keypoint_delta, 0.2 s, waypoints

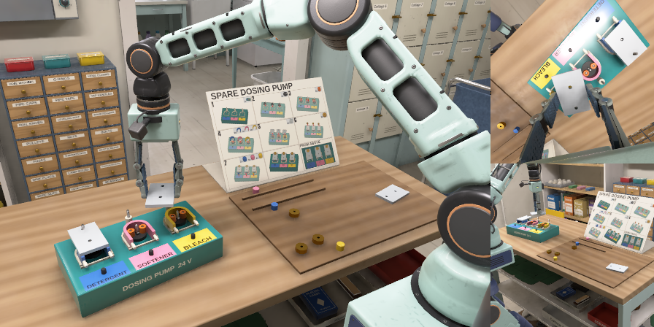R -170 462 759, 1 100 -1, -100 1 -8, 57. Base. Camera 635, 1 46 89, 100 -3 0

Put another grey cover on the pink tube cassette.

R456510486483501520513499480
